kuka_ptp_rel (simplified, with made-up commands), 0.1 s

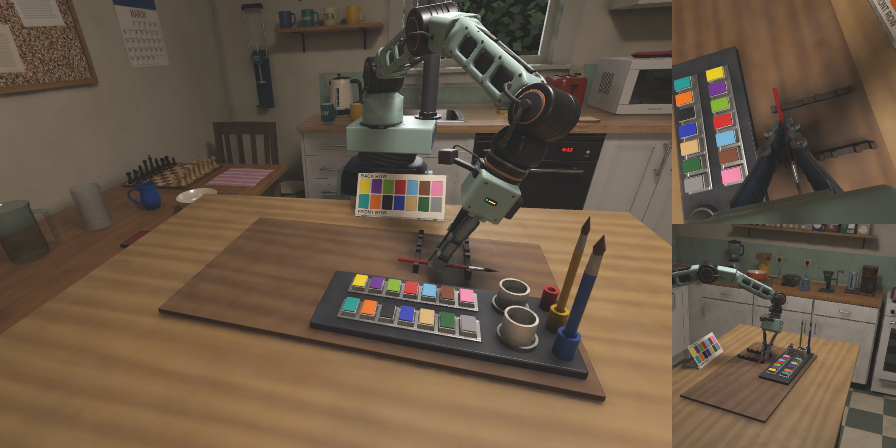R joints -27 68 8 47 -28 79 -52, 618 226 40, 1 -41 -91, -100 -3 1, 5. Torso joints 435. Base. Camera 1168 230 383, -84 -30 -45, -32 95 -4

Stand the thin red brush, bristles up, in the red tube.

PTP_REL {A1 0.79, A2 -1.05, A3 0.74, A4 0.63, A5 0.73, A6 -0.58, A7 -0.60}
GRIP(0.0)
